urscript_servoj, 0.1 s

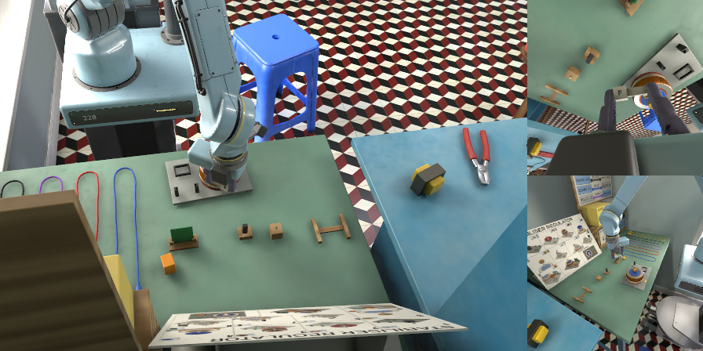R joints -39 39 -15 106 8 45 35, 493 243 122, -4 3 -100, -58 -81 0, 40. Torso joints 530. Base. Camera 1067 154 875, -61 17 -78, 20 98 5
servoj([-0.6803, 0.6884, -0.2642, 1.8516, 0.1413, 0.7833, 0.6128])
rq_move(114)
set_torso([0.530])
set_base([0.000, 0.000, 0.0000])

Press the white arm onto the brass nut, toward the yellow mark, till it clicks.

servoj([-0.8978, 0.6455, -0.4197, 1.9504, 0.0408, 0.6649, 0.9974])
rq_move(252)
set_torso([0.531])
